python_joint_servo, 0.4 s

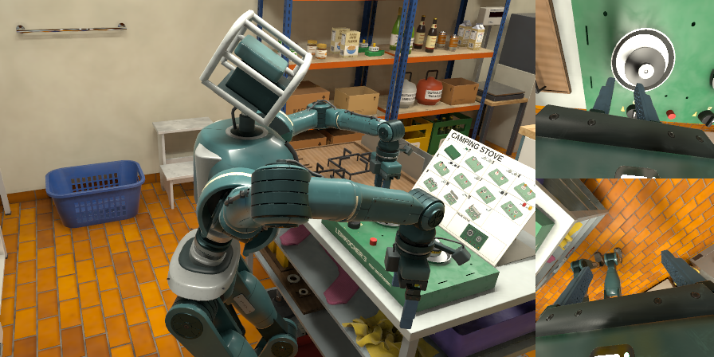R joints -23 130 23 115 -58 71 -144, 389 -304 1036, 0 0 -100, 0 -100 0, 110. L joints 81 63 -75 112 89 -98 71, 417 289 962, 0 1 -100, 38 -93 -1, 32. Torso joints 373. Base. Camera 180 -1059 1662, -8 89 -45, 99 11 4
right.servo_j([-0.398, 2.276, 0.407, 2.013, -1.004, 1.239, -2.510])
right.gripper.move(0.110)
left.servo_j([1.412, 1.104, -1.307, 1.963, 1.548, -1.715, 1.235])
left.gripper.move(0.032)
torso.move(0.373)
base.move(0.000, 0.000, 0.000)

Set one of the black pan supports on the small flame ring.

right.servo_j([-0.398, 2.277, 0.408, 2.013, -1.004, 1.239, -2.510])
left.servo_j([1.365, 1.360, -1.267, 1.918, 1.566, -1.684, 0.992])
